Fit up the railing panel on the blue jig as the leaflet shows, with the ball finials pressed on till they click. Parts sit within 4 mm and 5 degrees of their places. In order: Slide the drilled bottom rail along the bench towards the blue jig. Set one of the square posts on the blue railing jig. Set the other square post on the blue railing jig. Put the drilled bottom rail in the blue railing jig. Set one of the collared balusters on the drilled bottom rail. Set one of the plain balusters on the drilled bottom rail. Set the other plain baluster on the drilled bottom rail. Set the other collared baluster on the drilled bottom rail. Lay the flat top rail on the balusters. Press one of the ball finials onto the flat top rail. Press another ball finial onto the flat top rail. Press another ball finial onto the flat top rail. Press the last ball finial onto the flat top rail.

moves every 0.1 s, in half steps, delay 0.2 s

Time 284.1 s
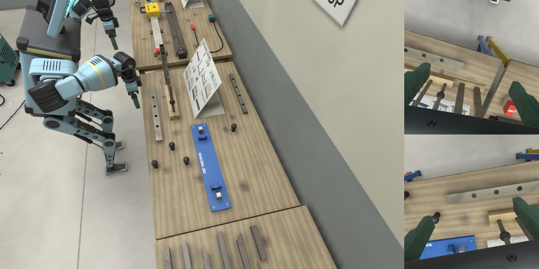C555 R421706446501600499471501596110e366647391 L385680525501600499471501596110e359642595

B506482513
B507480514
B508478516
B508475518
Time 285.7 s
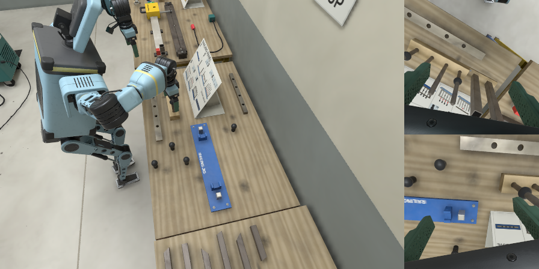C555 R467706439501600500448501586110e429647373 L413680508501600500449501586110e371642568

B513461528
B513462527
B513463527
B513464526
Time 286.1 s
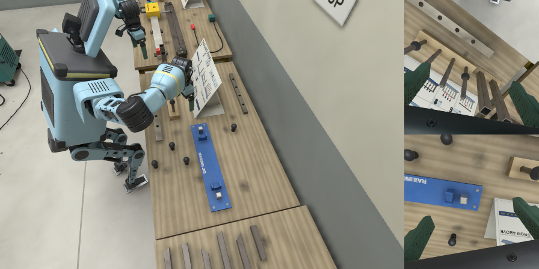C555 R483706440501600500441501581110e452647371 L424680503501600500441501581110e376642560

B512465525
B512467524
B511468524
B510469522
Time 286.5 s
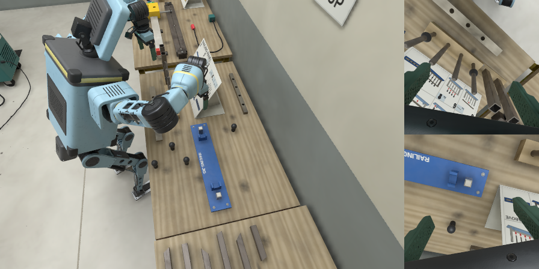C555 R498706442501600500435501576110e472647370 L434680500501600500435501576110e382642553

B510471520
B509474519
B508476518
B507478516
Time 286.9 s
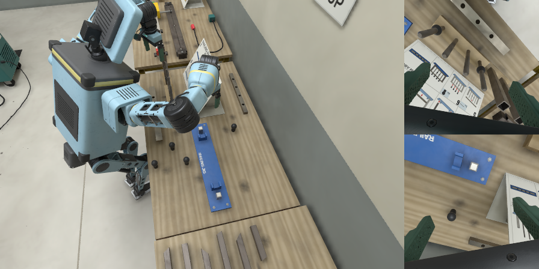C555 R512706444501600500430501571110e488647371 L443680498501600500430501571110e387642548

B506481513
B506484511
B505487510
B503489508
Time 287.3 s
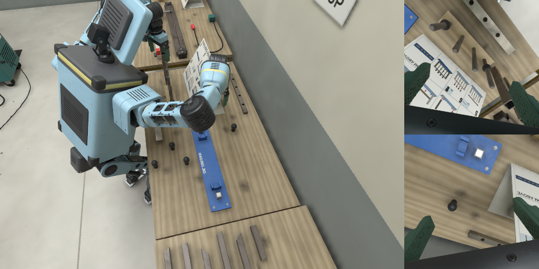C555 R519706446501600500427501568110e499647372 L449680497501600500427501568110e391642544

B502492506
B502495503
hold
hold
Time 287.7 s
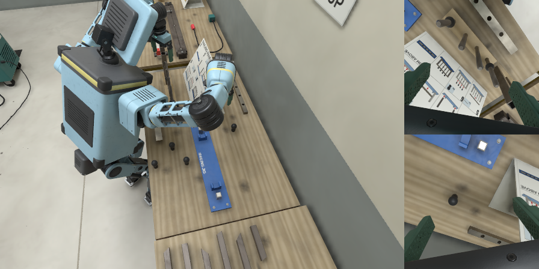C555 R523706447501600500425501567110e504647373 L451680497501600500425501567110e392642543

hold
hold
hold
hold
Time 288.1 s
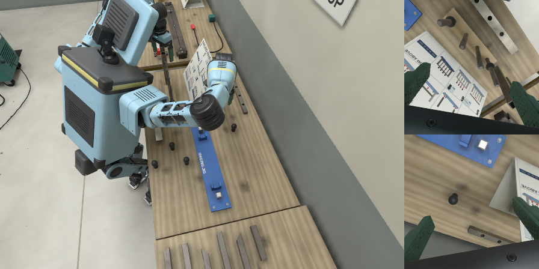C555 R522706448501600500425501567110e504647373 L451680497501600500426501567110e392642543

hold
hold
R512506503502494499460
R525512506503486498460
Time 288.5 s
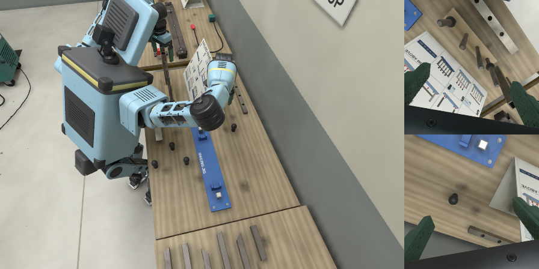C555 R523706448501600500425501567110e504647372 L451680497501600500426501567110e392642543

R528516506506476498460
R526516508508468497461
R525520509506464495500
R527522512506462495500
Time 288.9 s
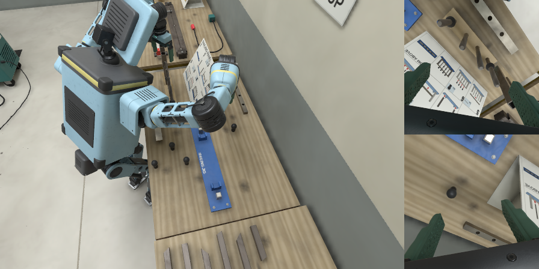C555 R528709449502600504415500553066e506650372 L451680497501600500426501567110e392642543

R532526515509462495500
R536534517509464495500
R541542524509464495500
R549548530508464494500
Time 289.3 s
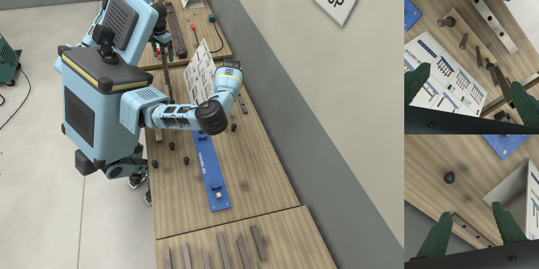C555 R536716453503599511403500523056e509654373 L451680497501600500426501567110e392642543

R555560538506464495500
R558568546508466497500
R560574552508472497500
R560574555506476495500
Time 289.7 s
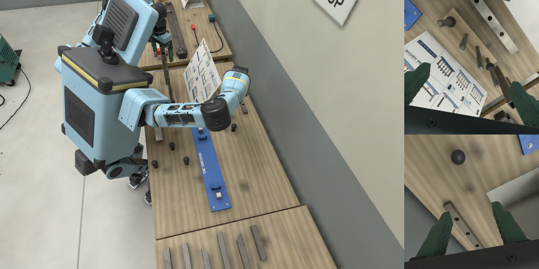C555 R546728461502599517400502499056e514658383 L451680497501600500426501567110e392642543

R558576556505480496500
R558574556505484496500
R554574554503490498500
R548568552503496498500
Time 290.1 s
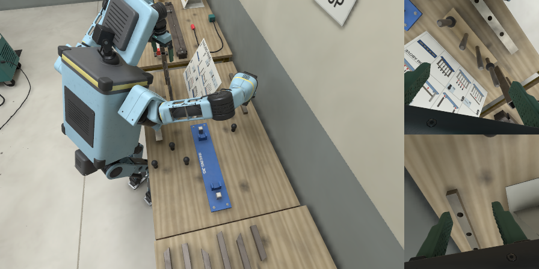C555 R561747474501598520402504482056e520665400 L451680497501600500426501567110e392642543

R536554540502498499500
R525536529
R512518516
hold
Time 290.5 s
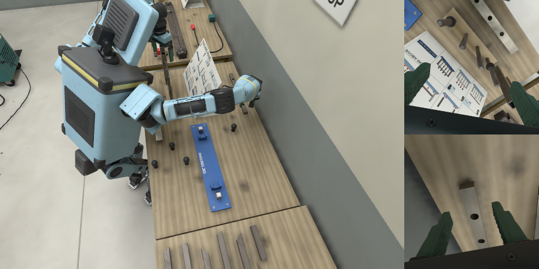C555 R567757482500598521402504480056e522675414 L451680497501600500426501567110e392642543

hold
R500500500
R500504500
R500516503
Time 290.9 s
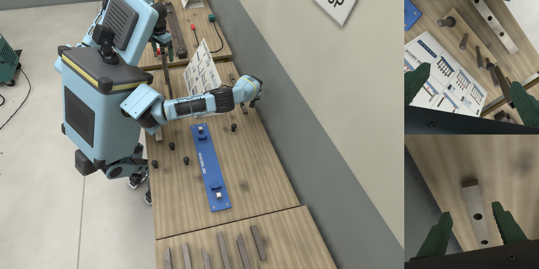C555 R568758482501598521402505481056e522676415 L451680497501600500426501567110e392642543

R499530506
R498544507
R499548506
R500542503
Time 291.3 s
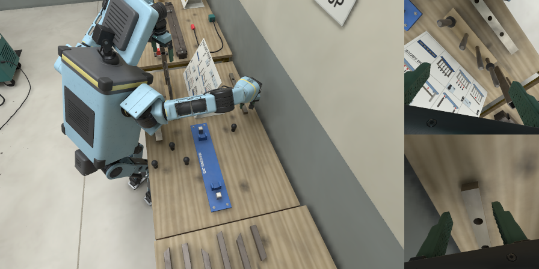C555 R567765484500598521402505481056e522679417 L451680497501600500426501567110e392642543

R500532500
R499518498
hold
hold
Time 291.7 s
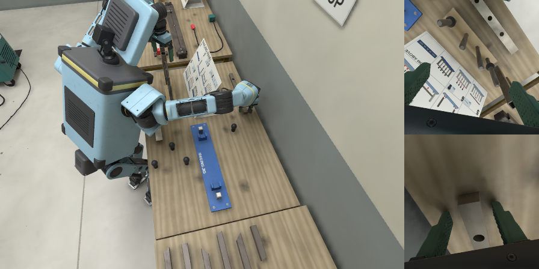C555 R567771484500598521402505481056e522683419 L451680497501600500426501567110e392642543

hold
R500500500499502498460
R500500500499502498460
R501500502500500500460
R501500502500500500461
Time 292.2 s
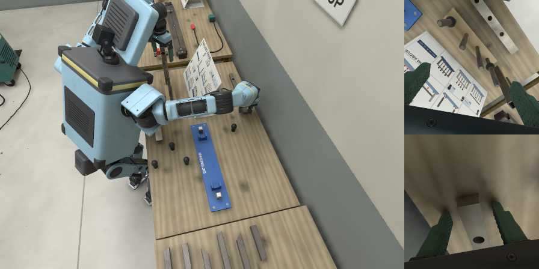C555 R567771484501598521402505482039e522683419 L451680497501600500426501567110e392642543

hold
hold
R503498490
R506494475
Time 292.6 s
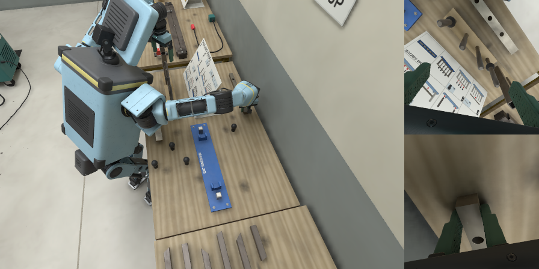C555 R567771484501598521402505482027e522683419 L451680497501600500426501567110e392642543

R509492453499500498500
R513492435
R513490422497502500500
R513490416
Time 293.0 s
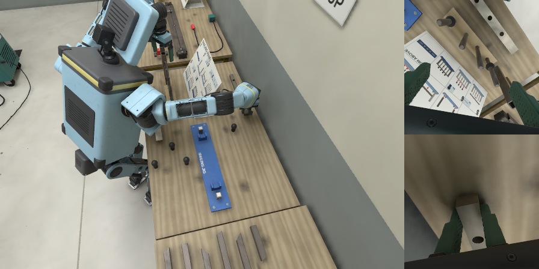C555 R568771477501598521402505481026e522682411 L451680497501600500425501567110e392642543

R512488415499502498500
R511490413
R509494414
R508496413500504500500
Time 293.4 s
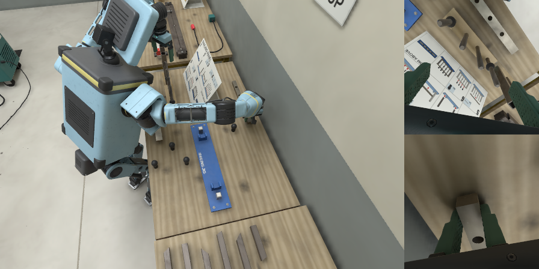C555 R572769457501598520402505482026e522680397 L451680497501600500426501567110e392642543

R507494414
R505494415499506498500
R499496414
R498496413500506500500
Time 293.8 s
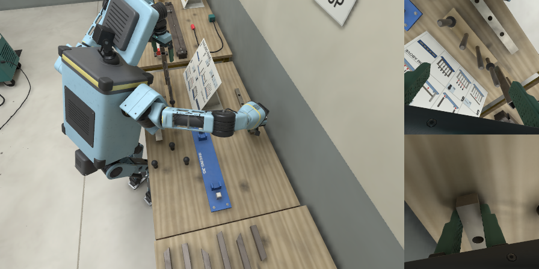C555 R573769440502598520402505483026e519681382 L451680497501600500426501567110e392642543

R494496414500506500500
R492496415500508500500
R486496417500508500500
R483496417500510500500
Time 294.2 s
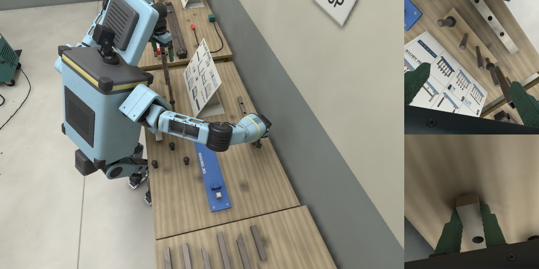C555 R572769419502598520401505488026e513684367 L451680497501600500426501567110e392642543

R478496419500512500500
R474498421499512498500
R470498422500512497500
R466496423500512500500
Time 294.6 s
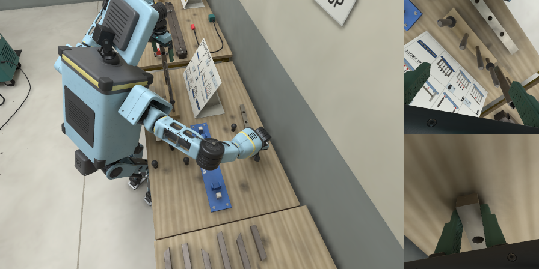C555 R569769403504598519400505495026e502694351 L451680497501600500426501567110e392642543

R463494423500514500500
R460494425500514500500e433538456
R457496425500514500500e434528460
R456496427500514500500e435524465
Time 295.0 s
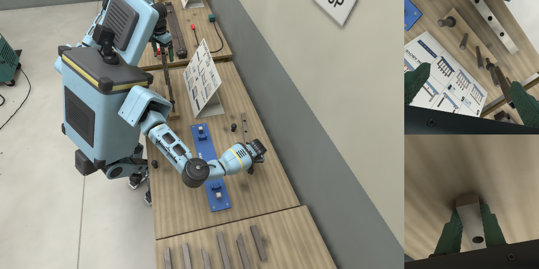C555 R560769383506598519400505506026e487706340 L451680497501600500426501567110e392642543

R455496426500514500500e436522469
R455494426499512498500e435516472
R457496432499512498500
R459504438502510499500
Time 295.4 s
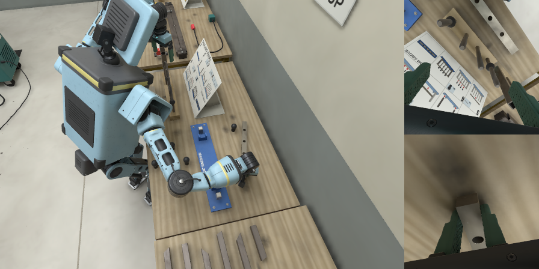C555 R552769369507598518401505514026e472710333 L451680497501600500426501567110e392642543

R469504450503508500500
R476502463502506499500
R486502478
R491502489500502500500
